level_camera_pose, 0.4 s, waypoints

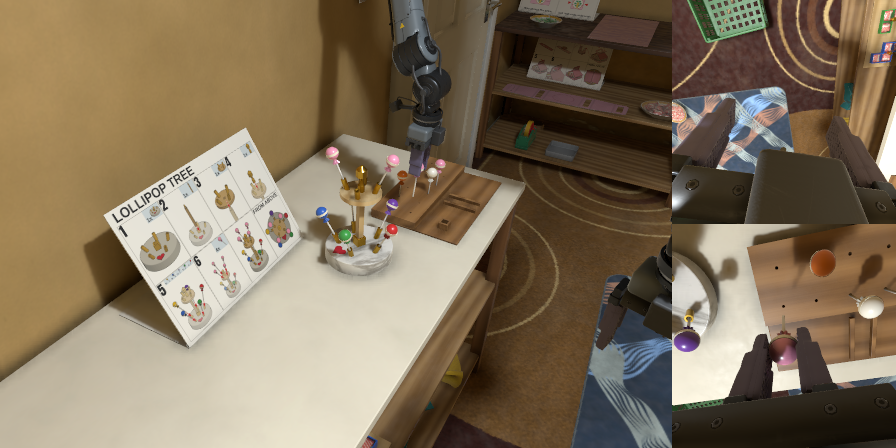R 204 652 1181, -5 100 4, 52 0 86, 27. L 376 506 445, 0 100 0, -68 0 73, 94. Base. Camera 814, 0 57 82, 100 -1 0
R551663545495600504552500586027 L594626361500600500432500573094 B500500500

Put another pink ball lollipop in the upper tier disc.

R528634534491597476543526587000
